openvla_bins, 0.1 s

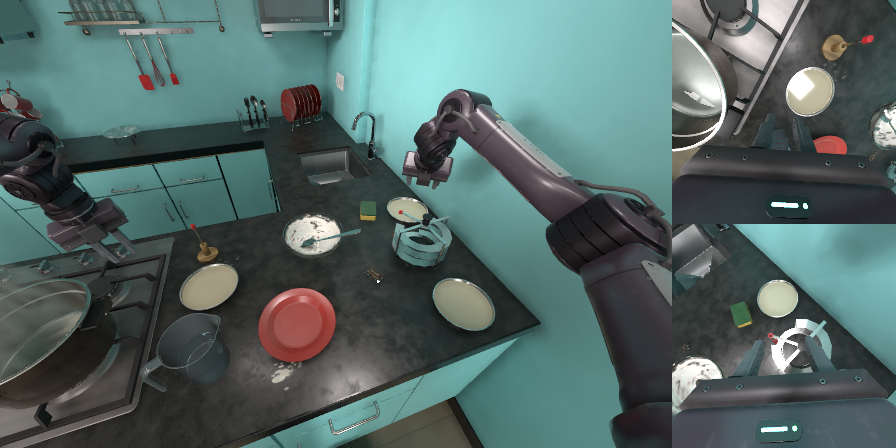R 247 -119 720, 20 25 95, 94 23 -26, 59. L -493 65 580, 8 69 72, 71 -55 45, 25. Base. Head -5 41. Camera 1554, 0 -75 -66

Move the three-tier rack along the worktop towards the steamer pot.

131 133 132 128 129 128 136 128 128 128 128 128 128 59 128 128 128 128 128
